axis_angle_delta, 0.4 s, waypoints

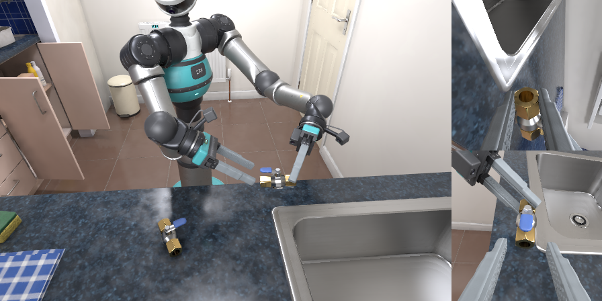R 491 -238 90, 68 51 -52, 64 -77 7, 48. L 572 -171 66, 21 -88 -42, 22 -37 90, 26. Camera 774 -629 523, -53 59 -61, 75 66 -2

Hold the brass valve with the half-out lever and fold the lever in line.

right position: 2.9 2.7 -2.5; rotation: -0.49 -0.87 0.00 1.1
left position: 0.0 0.0 0.1; rotation: -0.81 0.57 0.11 0.2; gripper: 0.0
